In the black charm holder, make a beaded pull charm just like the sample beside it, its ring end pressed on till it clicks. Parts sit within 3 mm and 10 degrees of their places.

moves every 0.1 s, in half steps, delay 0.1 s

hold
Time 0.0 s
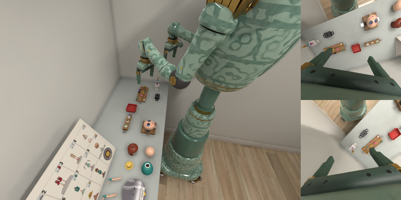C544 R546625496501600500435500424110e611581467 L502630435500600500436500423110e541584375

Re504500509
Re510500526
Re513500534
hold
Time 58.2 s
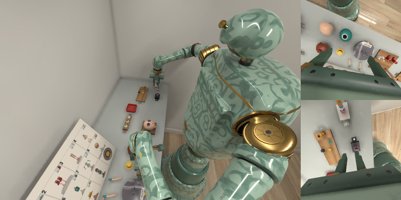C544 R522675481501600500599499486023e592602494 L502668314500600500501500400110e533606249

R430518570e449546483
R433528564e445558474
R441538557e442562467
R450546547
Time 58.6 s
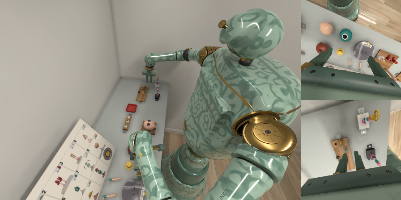C544 R507679495501600499599499486022e580610491 L502668314500600500500500400110e533606249

R468544529
R485536512
R497524503
R500512500
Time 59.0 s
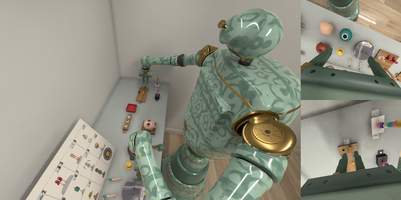C544 R501688501501600499599499486022e570619484 L502668314500600500501500400110e533606249

R500504500
hold
hold
R502516499
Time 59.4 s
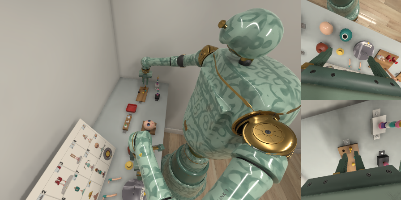C544 R501689501500600500599500486022e570619484 L502668314500600500501500400110e533606249

R500532500
R499536498
R500528500
R500518500501500502500
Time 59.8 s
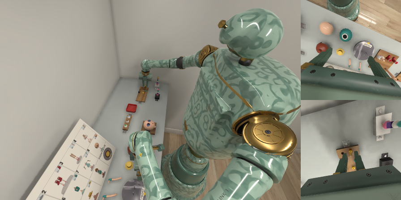C544 R501695501501600500599499485022e569622482 L502668314500600500501500400110e533606249

hold
R502502499
hold
hold
R500498500500500500478
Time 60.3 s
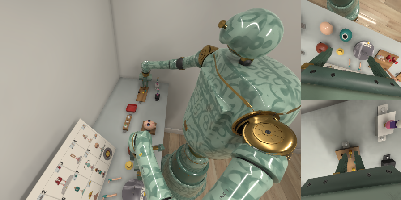C544 R501697501500600500599500486022e568623481 L502668314500600500501500400110e533606249

hold
hold
R500500500
hold
